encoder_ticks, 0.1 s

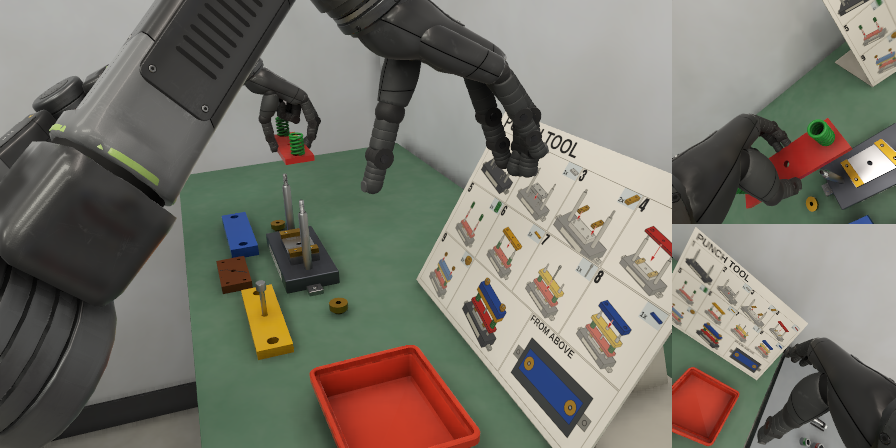R joints 130 31 -74 57 -101 97 -155, 614 -248 328, 0 0 -100, 100 0 0, 96, tips 15 -12 123, 21 106 124, 4 106 125, -13 107 122, -28 104 102. L joints 131 55 -99 78 90 -76 22, 605 366 195, 1 0 -100, -100 2 -1, 43, tips 16 -16 125, 24 -75 126, 7 -75 125, -10 -43 56, -22 -41 51. Torso joints 184. Base. Camera 420 -660 483, 22 89 -40, 96 -27 -7
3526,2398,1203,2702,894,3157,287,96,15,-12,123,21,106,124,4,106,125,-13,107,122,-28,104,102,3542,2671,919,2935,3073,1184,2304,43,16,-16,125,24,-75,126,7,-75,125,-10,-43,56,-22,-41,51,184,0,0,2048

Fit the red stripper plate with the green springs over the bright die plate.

3528,2398,1204,2701,894,3158,287,96,15,-12,123,21,106,124,4,106,125,-13,107,122,-28,104,102,3570,2642,904,3012,3071,1174,2410,28,19,-57,111,21,-53,120,6,-54,118,-10,-42,56,-21,-41,51,183,0,0,2048
